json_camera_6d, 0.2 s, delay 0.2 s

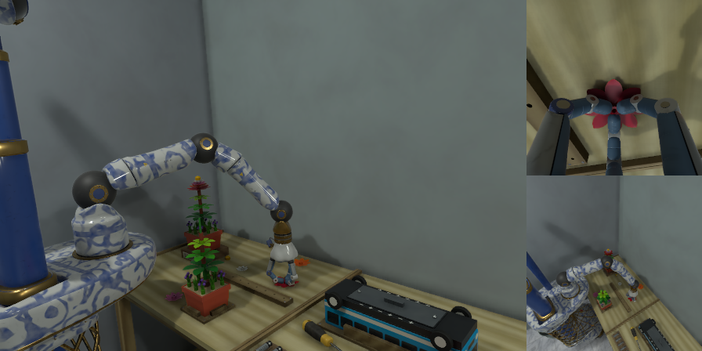R 76 365 1284, 7 98 18, 100 -7 -1, 10, tips 0 -12 132, 11 6 132, -11 6 132. Base. Camera 599, -6 -98 -18
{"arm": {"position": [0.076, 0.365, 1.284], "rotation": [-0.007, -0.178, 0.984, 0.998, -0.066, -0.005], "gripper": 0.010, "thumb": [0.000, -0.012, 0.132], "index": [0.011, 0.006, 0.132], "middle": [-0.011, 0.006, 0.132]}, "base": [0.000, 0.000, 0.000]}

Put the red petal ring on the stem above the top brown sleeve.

{"arm": {"position": [0.073, 0.348, 1.280], "rotation": [-0.007, -0.177, 0.984, 0.998, -0.066, -0.005], "gripper": 0.000, "thumb": [0.000, -0.003, 0.126], "index": [-0.002, -0.002, 0.121], "middle": [0.001, 0.000, 0.121]}, "base": [0.000, 0.000, 0.000]}
